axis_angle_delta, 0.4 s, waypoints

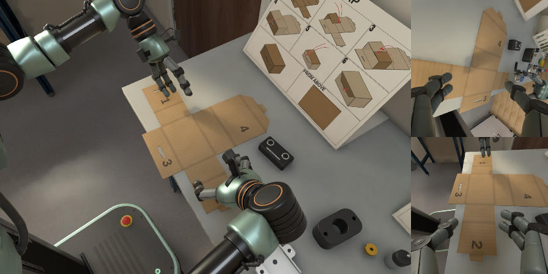R 378 -154 868, 6 70 -71, 100 -8 0, 74, tips 0 -47 145, 12 45 147, -12 42 147. L 440 87 883, 7 -65 -75, 6 -75 66, 93, tips 0 54 146, 12 -56 146, -12 -56 146. Base. Camera 190 -376 1500, 31 42 -85, 80 -60 -1

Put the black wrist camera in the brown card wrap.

right position: 9.0 -3.1 0.3; rotation: 0.03 0.05 1.00 3.8; gripper: 7.5; thumb: 0.0 -0.1 0.0; index: 0.0 0.1 0.0; middle: 0.0 0.3 0.0
left position: 7.3 -0.2 2.0; rotation: -0.97 -0.25 0.08 10.3; gripper: 9.0; thumb: 0.0 0.0 -0.1; index: 0.0 0.2 0.0; middle: 0.0 0.3 0.0
base: 0.0 0.0 0.0
